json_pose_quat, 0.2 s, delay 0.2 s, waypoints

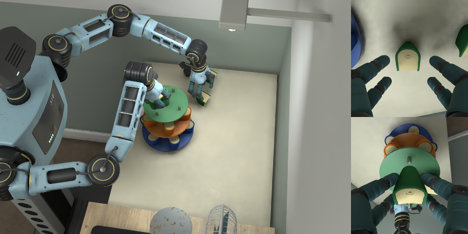R 411 186 294, 10 26 -96, -94 35 0, 26, tips 19 -21 129, 19 22 130, -19 27 131, -19 -26 131. L 548 403 81, 12 -6 -99, 40 92 0, 55, tips 18 36 131, 19 -36 131, -19 -36 131, -19 37 131. Base. Camera 671 -664 1537, -12 53 -84, 99 16 -4
{"right": {"position": [0.411, 0.186, 0.294], "rotation": [0.115, -0.563, 0.815, 0.078], "gripper": 0.026, "thumb": [0.019, -0.021, 0.129], "index": [0.019, 0.022, 0.130], "middle": [-0.019, 0.027, 0.131], "ring": [-0.019, -0.026, 0.131]}, "left": {"position": [0.548, 0.403, 0.081], "rotation": [0.066, 0.204, 0.977, -0.016], "gripper": 0.055, "thumb": [0.018, 0.036, 0.131], "index": [0.019, -0.036, 0.131], "middle": [-0.019, -0.036, 0.131], "ring": [-0.019, 0.037, 0.131]}, "base": [0.000, 0.000, 0.000]}

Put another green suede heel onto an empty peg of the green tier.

{"right": {"position": [0.411, 0.184, 0.261], "rotation": [0.115, -0.559, 0.818, 0.077], "gripper": 0.012, "thumb": [0.019, 0.002, 0.119], "index": [0.019, -0.014, 0.110], "middle": [-0.019, -0.016, 0.108], "ring": [-0.019, 0.016, 0.107]}, "left": {"position": [0.548, 0.399, 0.044], "rotation": [0.063, 0.201, 0.978, -0.014], "gripper": 0.061, "thumb": [0.018, 0.039, 0.131], "index": [0.019, -0.039, 0.131], "middle": [-0.019, -0.039, 0.131], "ring": [-0.019, 0.040, 0.131]}}
